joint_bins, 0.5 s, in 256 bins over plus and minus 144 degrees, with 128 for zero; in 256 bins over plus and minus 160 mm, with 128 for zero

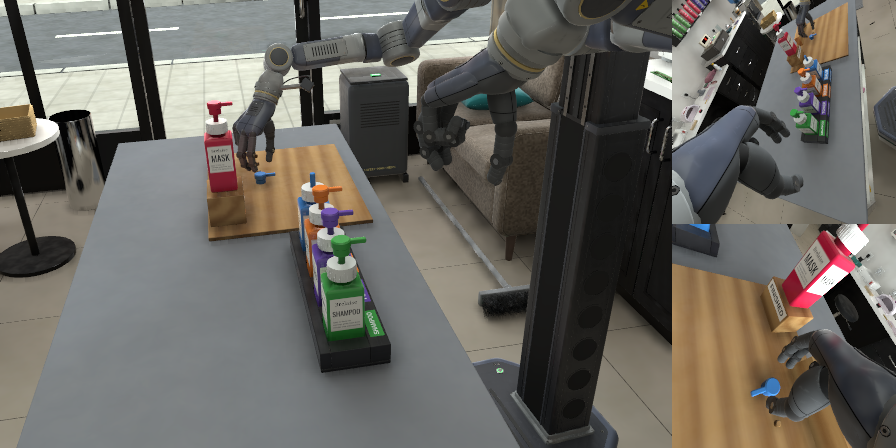R joints 74 57 -84 74 85 -61 -52, 506 -355 65, 0 0 -100, 74 67 0, 48, tips 15 15 125, 24 79 125, 6 78 125, -10 41 66, -21 39 60. L joints 92 97 -75 78 129 -93 -67, 381 445 353, 0 0 -100, -49 87 0, 54, tips 16 -12 125, 24 -82 126, 6 -81 125, -10 -40 66, -22 -39 60. Torso joints 649. Base. Camera 683 1043 627, -22 -86 -46, -96 26 -3

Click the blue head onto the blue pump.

127 128 128 126 128 128 126 128 128 128 128 128 128 128 128 128 128 128 128 128 128 128 128 128 128 128 128 128 128 128 144 128 128 128 128 128 128 128 128 128 128 128 128 128 128 128 128 128 128 128
